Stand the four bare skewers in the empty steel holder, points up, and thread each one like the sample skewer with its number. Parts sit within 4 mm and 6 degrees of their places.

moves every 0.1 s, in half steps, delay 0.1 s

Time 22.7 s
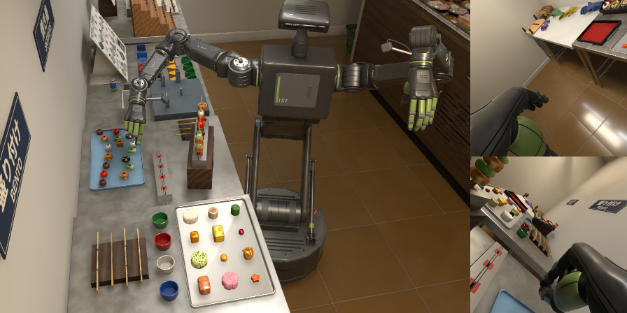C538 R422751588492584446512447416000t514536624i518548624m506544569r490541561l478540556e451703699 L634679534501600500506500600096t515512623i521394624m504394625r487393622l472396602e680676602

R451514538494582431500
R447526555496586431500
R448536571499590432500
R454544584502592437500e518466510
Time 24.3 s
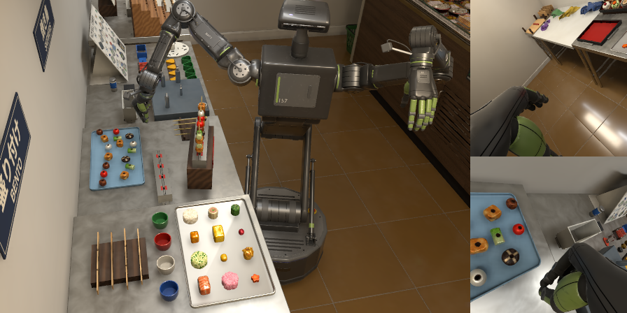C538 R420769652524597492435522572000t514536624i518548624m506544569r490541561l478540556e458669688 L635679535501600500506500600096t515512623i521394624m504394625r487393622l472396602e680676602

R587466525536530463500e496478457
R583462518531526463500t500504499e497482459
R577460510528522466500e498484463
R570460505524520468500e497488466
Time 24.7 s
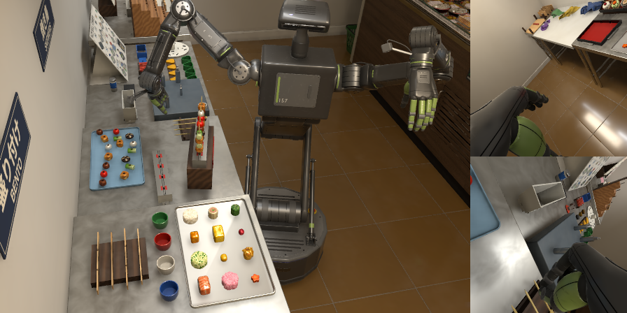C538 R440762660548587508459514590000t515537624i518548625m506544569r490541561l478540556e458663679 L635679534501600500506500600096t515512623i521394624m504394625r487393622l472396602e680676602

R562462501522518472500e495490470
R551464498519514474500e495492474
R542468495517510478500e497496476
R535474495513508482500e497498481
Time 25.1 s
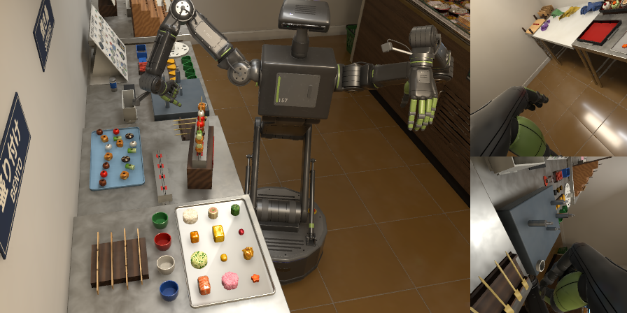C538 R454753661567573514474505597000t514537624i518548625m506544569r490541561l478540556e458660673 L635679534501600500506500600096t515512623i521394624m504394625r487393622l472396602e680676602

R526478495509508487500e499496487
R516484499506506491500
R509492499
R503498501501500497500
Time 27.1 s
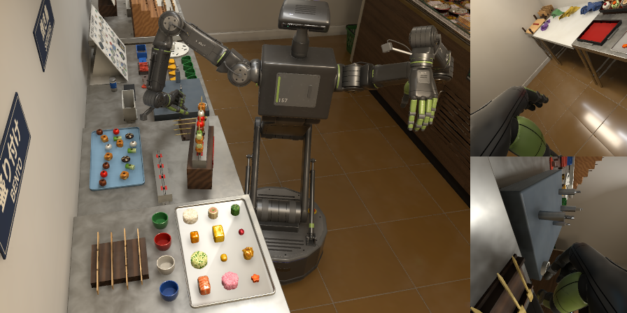C538 R459770672574564518477500597008t515531625i516563626m506544574r490540566l479539559e449670667 L635679534501600500506500600096t515512623i521394624m504394625r487393622l472396602e680676602

R501528497
R501536497
R502536499
R502528499
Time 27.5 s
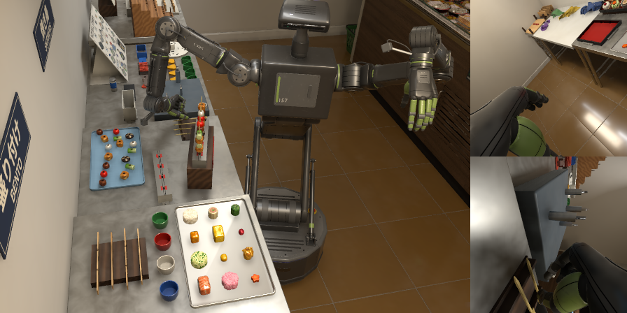C538 R459777671575564518477500597008t515531625i516563626m506544574r490540566l479539559e446675666 L634679534501600500506500600096t515512623i521394624m504394625r487393622l472396602e680676602

R500516500
R500506500
R503500501
hold
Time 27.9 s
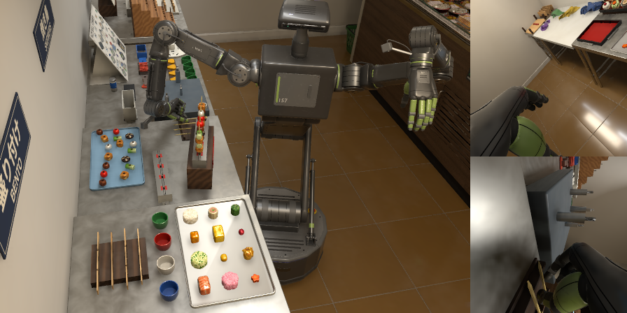C538 R459780671574564518477500597008t515531625i516563626m506544574r490540566l479539559e444678664 L634679534501600500506500600096t515512623i521394624m504394625r487393622l472396602e680676602

hold
R500500500t500505500i500496500
hold
Rt500505500i500496500
Rt500505500i500496500
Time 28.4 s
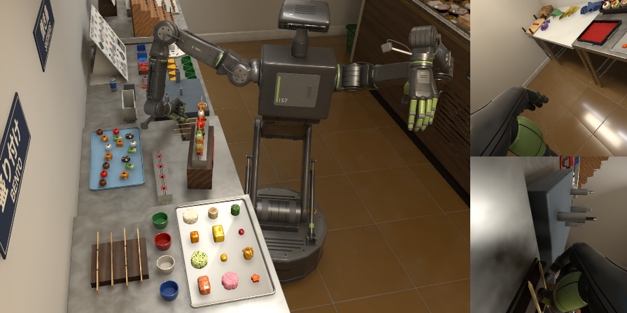C538 R459780671574564518477500597003t515534625i516560626m506544574r490540566l479539559e444679664 L634679534501600500506500600096t515512623i521394624m504394625r487393622l472396602e680676602

Rt500505500i501496500
Rt500505500i501495500
Rt500505500i501495500
Rt500504498i500496498m500500499r500500499l500500499
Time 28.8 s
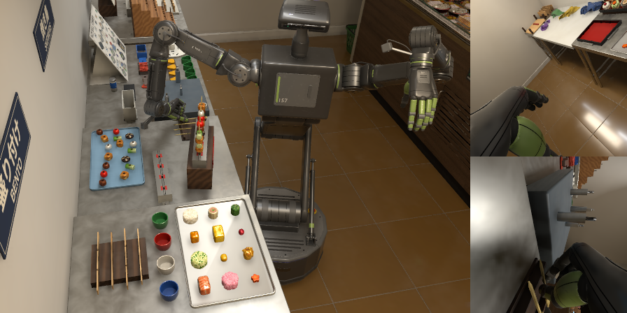C538 R459780671574564518477500597000t515540625i516556626m506544574r490540566l479539559e444679664 L634679534501600500506500600096t515512623i521394624m504394625r487393622l472396602e680676602

Rm500500497r500501498l500500498
Rt501506498i501494498
Rm500500497r500501498l500501498
Rt501505499r500500498
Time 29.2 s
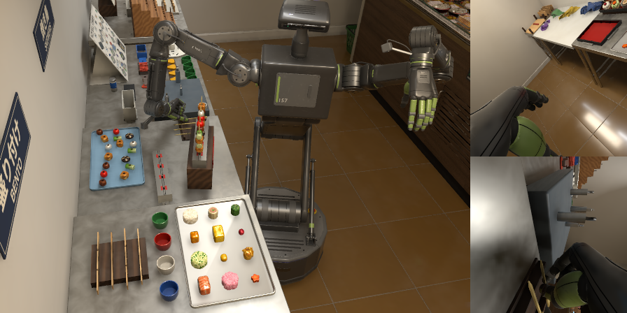C538 R459780671574564518477500597000t515541624i516555626m506544572r490541564l479539558e444679664 L634679534501600500506500600096t515512623i521394624m504394625r487393622l472396602e680676602

hold
hold
R502474499
R501450494497498499500
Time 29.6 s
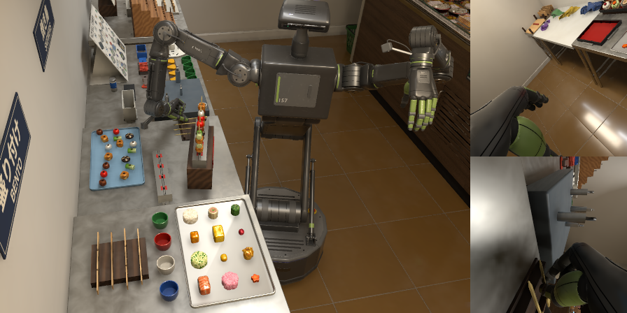C538 R459780671574564518477500597000t515541625i517555626m506544570r491541562l478540556e444679664 L634679534501600500506500600096t515512623i521394624m504394625r487393622l472396602e680676602

R500434474490488499500e531454523
R498430449479478497500
R495434425471468495500
R492440410464464492500
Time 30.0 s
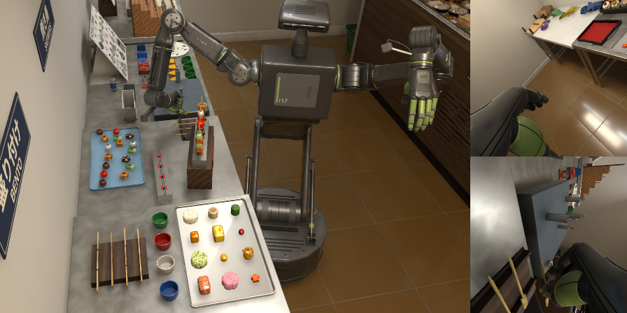C538 R458767664573565519466511593000t515541625i517555626m506544570r491541562l478540556e450669669 L635679534501600500506500600096t515512623i521394624m504394625r487393622l472396602e680676602

R491444404461460491500
R491444404460460493500
R493444404460460493500
R493444404460460493500e495516518
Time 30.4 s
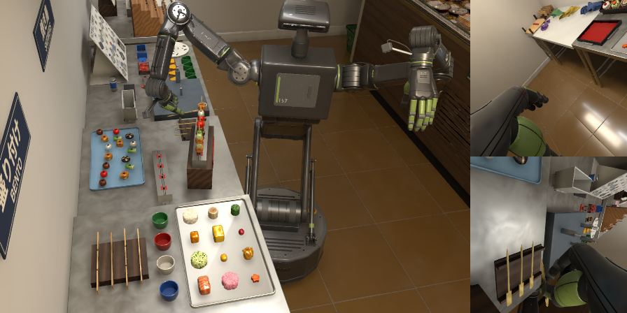C538 R456755644570568522442537572000t515541625i517555626m506544570r491541562l478540556e454666673 L635679534501600500506500600096t515512623i521394624m504394625r487393622l472396602e680676602

R493446404460460493500
R492446406460460493500
R492454410460460493500
R493466414460460493500
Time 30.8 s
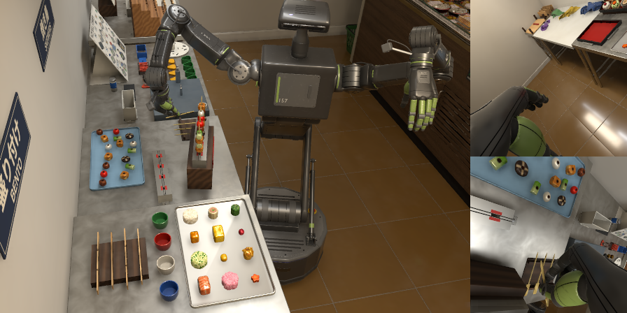C538 R454743623567571522427557538000t515541625i517555626m506544570r491541562l478540556e452670675 L635679534501600500506500600096t515512623i521394624m504394625r487393622l472396602e680676602

R494480423460460493500
R495490429460462493500
R494500435460462493500
R493508438460460493500
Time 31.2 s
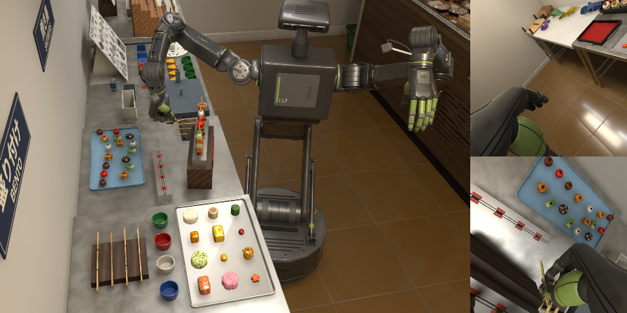C538 R452740607565573520426567497000t515541625i517555626m506544570r491541562l478540556e447677674 L635679534501600500506500600096t515512623i521394624m504394625r487393622l472396602e680676602

R494512439460460493500
R496512441458460494500
R496510441459460495500
R496510441461460494500
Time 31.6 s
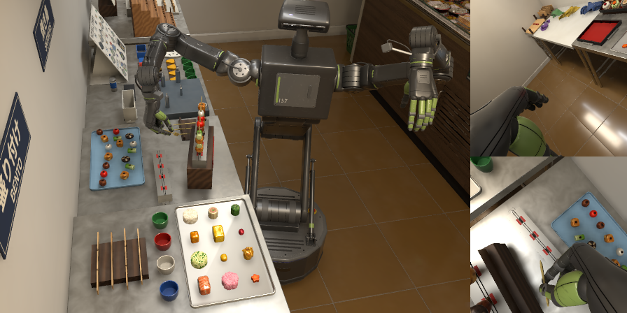C538 R451743594563575517437564455000t515541625i517555626m506544570r491541562l478540556e443687673 L634679534501600500506500600096t515512623i521394624m504394625r487393622l472396602e680676602

R496512441461460494500
R496512441460460493500
R496512441458460494500
R496512441459460495500
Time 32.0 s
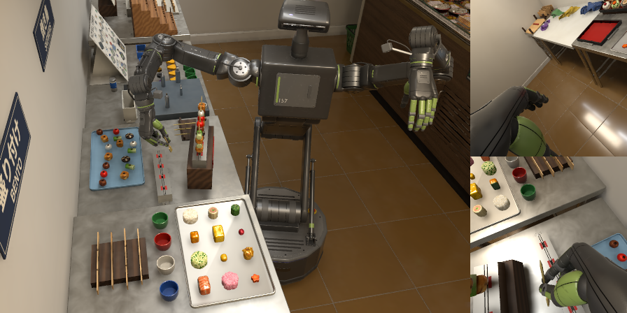C538 R450746580563576514459548423000t515541625i517555626m506544570r491541562l478540556e439696669 L634679534501600500506500600096t515512623i521394624m504394625r487393622l472396602e680676602

R496512441461460494500
R496512441460460493500
R494514442460460493500
R495512444461460494500
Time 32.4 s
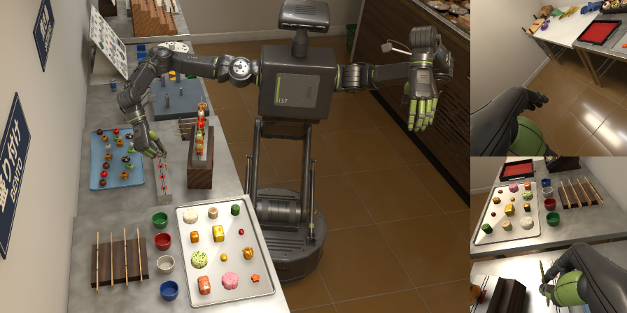C538 R448749567564577510487523404000t515541625i517555626m506544570r491541562l478540556e436705661 L634679534501600500506500600096t515512623i521394624m504394625r487393622l472396602e680676602

R498510452466466495500
R498506463473476498500
R500502481485486498500
hold
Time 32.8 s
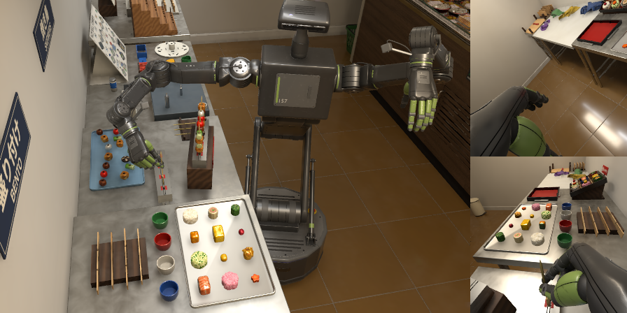C538 R447751557564576506509501400000t515541625i517555626m506544570r491541562l478540556e436714650 L634679534501600500506500600096t515512623i521394624m504394625r487393622l472396602e680676602

R502496503498500501500
hold
hold
hold
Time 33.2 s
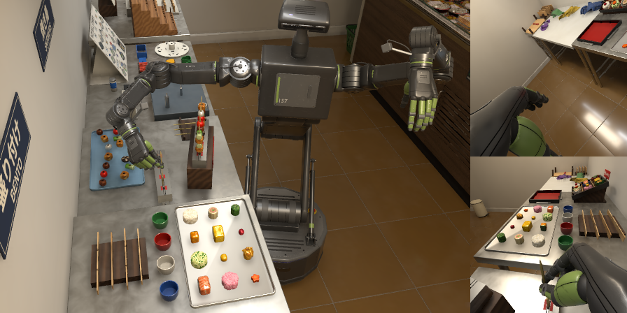C538 R447751557564576506510500400000t515541625i517555626m506544570r491541562l478540556e436715649 L634679534501600500506500600096t515512623i521394624m504394625r487393622l472396602e680676602

hold
hold
R500496504
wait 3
R506498498
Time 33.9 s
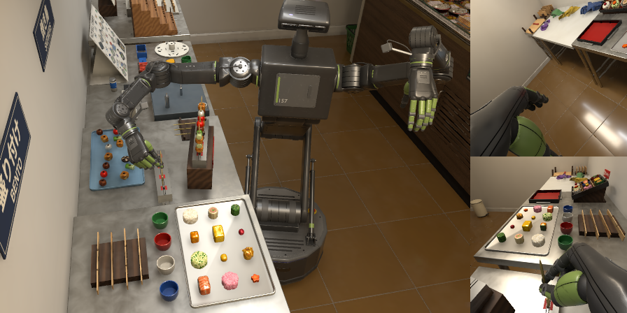C538 R447751558564576506510500400000t515541625i517555626m506544570r491541562l478540556e436714649 L634679534501600500506500600096t515512623i521394624m504394625r487393622l472396602e680676602

R508500497
R506502498
R503506501
R503508501
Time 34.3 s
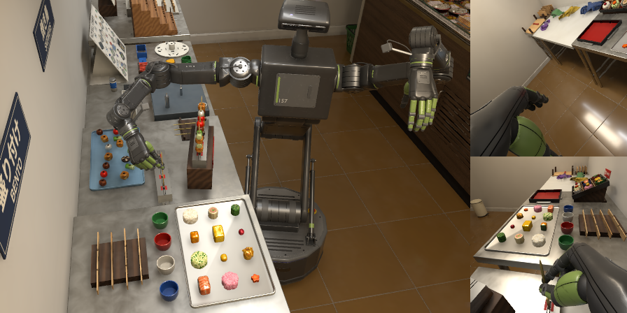C538 R448752557564576506510500400000t515541625i517555626m506544570r491541562l478540556e436715649 L634679534501600500506500600096t515512623i521394624m504394625r487393622l472396602e680676602

R501508502
R501510502
R501512502
hold
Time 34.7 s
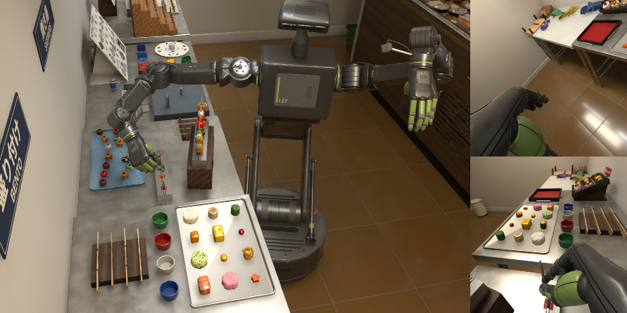C538 R448754557564576506510500400000t515541625i517555626m506544570r491541562l478540556e436715649 L634679534501600500506500600096t515512623i521394624m504394625r487393622l472396602e680676602

R503500501
hold
hold
R501510502
R501522502
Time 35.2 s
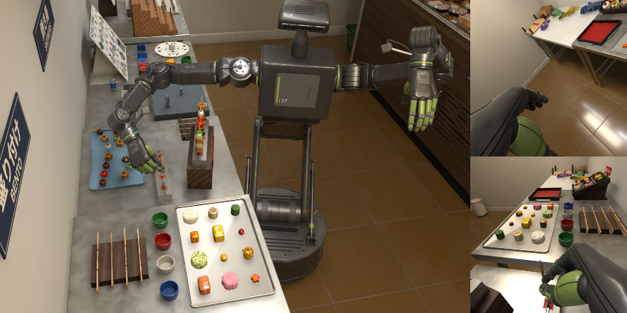C538 R448755557564576506510500400000t515541625i517555626m506544570r491541562l478540556e436715649 L634679534501600500506500600096t515512623i521394624m504394625r487393622l472396602e680676602

R504526502
R504520502
R501510502
R501502502
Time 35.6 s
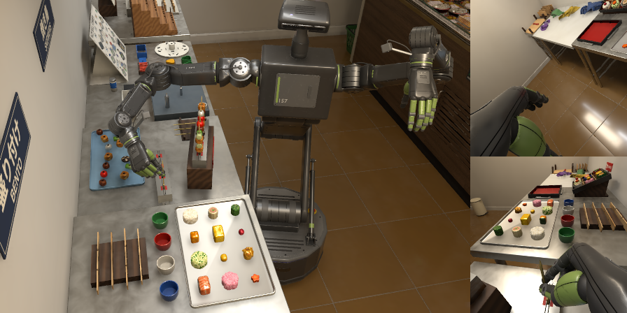C538 R448760557564576506510500400000t515541625i517555626m506544570r491541562l478540556e436716649 L634679534501600500506500600096t515512623i521394624m504394625r487393622l472396602e680676602

hold
hold
Rt501504499i500495499m500500499
Rt500501500i500498500
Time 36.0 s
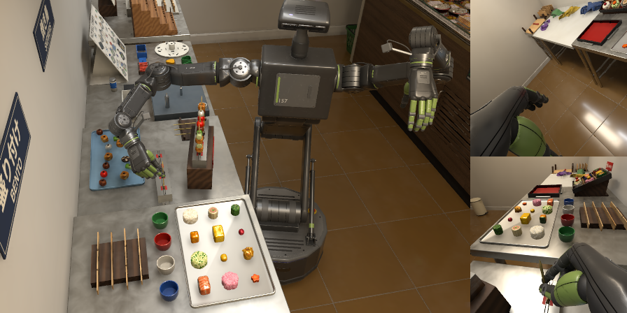C538 R448761557564576506510500400000t515541625i517555626m506544570r491541562l478540556e436716648 L634679534501600500506500600096t515512623i521394624m504394625r487393622l472396602e680676602

Rt500499500i500501500m500500501
Rt500497500i500503500m500500501
Rt500495499i499508500
Rt500492499i499511498m500500502r500500502l500500501
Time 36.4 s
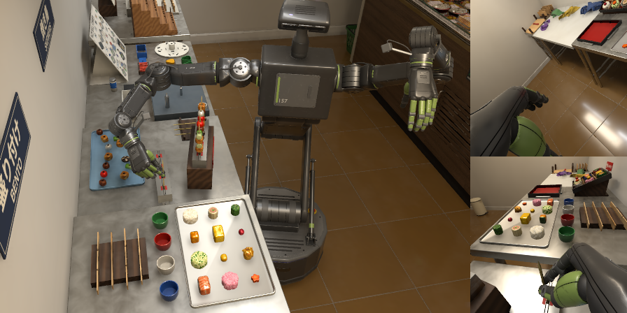C538 R448761557564576506510500400000t515538625i517554626m506544570r491541562l478540556e436716648 L634679534501600500506500600096t515512623i521394624m504394625r487393622l472396602e680676602

Ri499510498m500500503l500500502
Rt500496500i500504498l500499503
Rt500499500i500501500m500500502r500500502
hold
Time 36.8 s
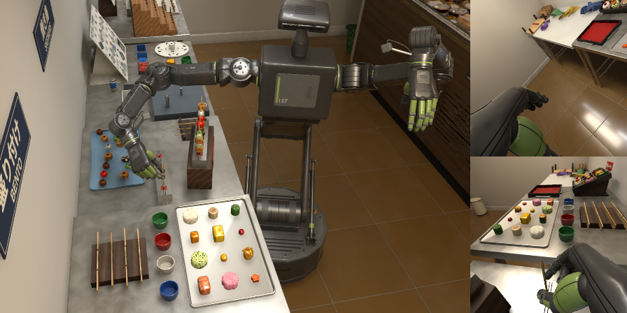C538 R448761557564576506510500400008t515531624i516564625m506544573r491541564l478539559e436716648 L634679534501600500506500600096t515512623i521394624m504394625r487393622l472396602e680676602

R498494501t500501500
R478484500i499499500
R458474501503502501500
R456476521514514500500
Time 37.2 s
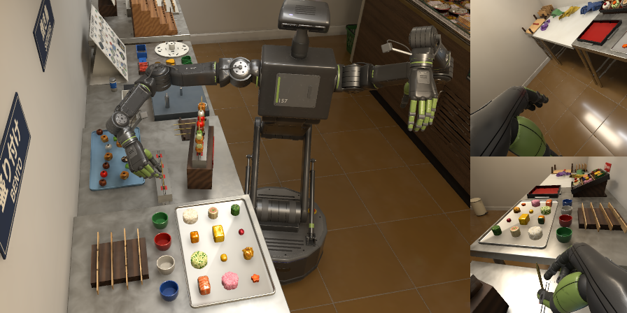C538 R444759557564576506510500400007t515532624i515563625m506544574r491541565l478539559e436717648 L634679534501600500506500600096t515512623i521394624m504394625r487393622l472396602e680676602

R471482544528526503500
R492492562535536506500
R508502568538540507500
R516508570539540506500
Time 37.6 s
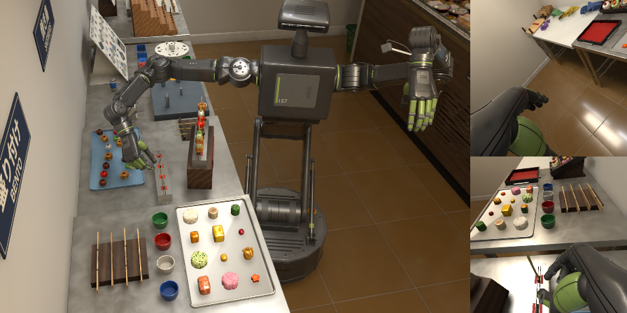C538 R439757566564577509489520403006t515532624i515562625m506544574r491541565l478539560e436711654 L634679534501600500506500600096t515512623i521394624m504394625r487393622l472396602e680676602

R518508569539540506500
R518508569539540506500
R515508569540540507500
R515508569540540507500e516456532
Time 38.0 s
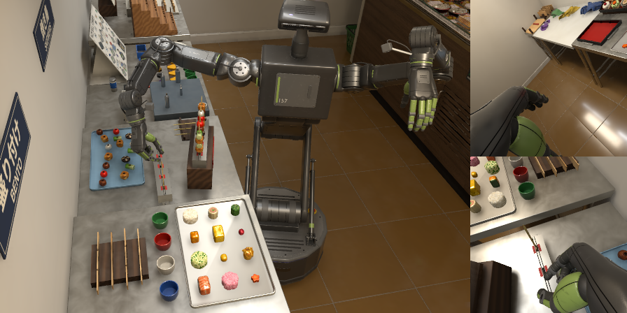C538 R443759581563576512461546420006t515532624i515562625m506544574r491541565l478539560e438698667 L634679534501600500506500600096t515512623i521394624m504394625r487393622l472396602e680676602

R515508569539540506500
R515508569539540506500
R517508567541540505500
R517508567541540505500
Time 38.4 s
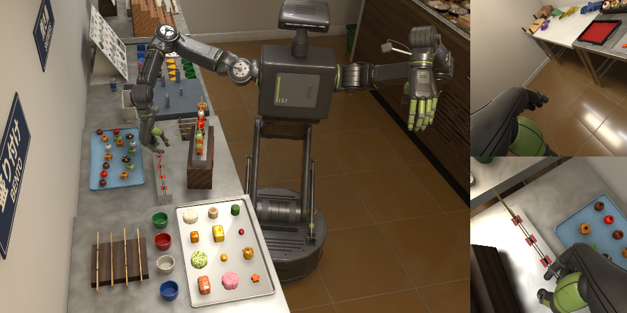C538 R446762596564575516439562452006t515532624i515562625m506544574r491541565l478539560e442689673 L634679534501600500506500600096t515512623i521394624m504394625r487393622l472396602e680676602

R515510569539540506500
R516510570539540506500
R515510569540540507500
R515510569542540506500
